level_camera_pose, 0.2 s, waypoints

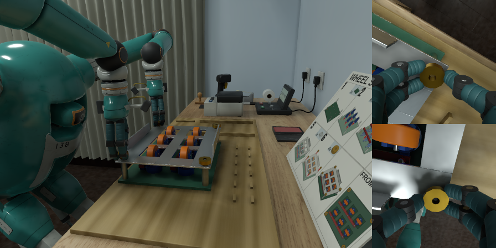R -171 236 565, 0 100 -1, 3 -1 -100, 20, tips 0 -19 145, 12 20 146, -12 18 146. L -111 235 838, 1 100 -1, -24 1 97, 20, tips 0 19 145, 12 -18 146, -12 -18 146. Base. Camera 1083, -1 29 96, 100 4 0
R457559391500600499503499400020t500500500i500500500m500500500 L472559460501600499476501597020t500500500i500500500m500500500 B500500500

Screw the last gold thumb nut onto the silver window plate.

R458559391499600500519500402024t500497500i500503500m500502500 L472559460500600500461501592024t500502500i500497500m500497500
